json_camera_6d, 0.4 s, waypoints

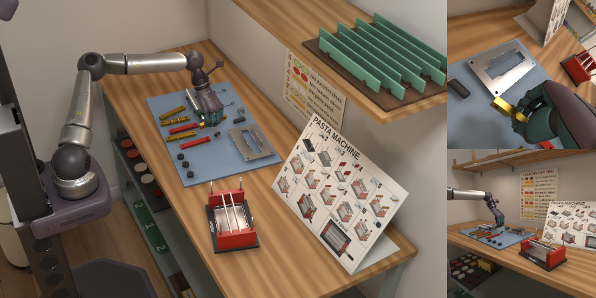R -39 -110 1987, -6 67 74, 61 62 -50, 10, tips 16 36 124, 21 61 125, 4 61 125, -12 60 122, -27 58 109. Base. Camera 1290, -1 -76 -65
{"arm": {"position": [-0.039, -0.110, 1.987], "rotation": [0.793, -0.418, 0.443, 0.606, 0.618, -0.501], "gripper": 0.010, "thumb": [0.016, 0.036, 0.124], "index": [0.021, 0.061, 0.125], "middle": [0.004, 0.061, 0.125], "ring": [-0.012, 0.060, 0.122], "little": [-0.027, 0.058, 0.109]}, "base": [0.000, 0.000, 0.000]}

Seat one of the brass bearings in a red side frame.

{"arm": {"position": [-0.045, -0.055, 1.920], "rotation": [0.820, -0.423, 0.385, 0.479, 0.876, -0.058], "gripper": 0.000, "thumb": [0.016, 0.047, 0.120], "index": [0.021, 0.054, 0.123], "middle": [0.004, 0.057, 0.123], "ring": [-0.013, 0.058, 0.121], "little": [-0.027, 0.058, 0.109]}, "base": [0.000, 0.000, 0.000]}
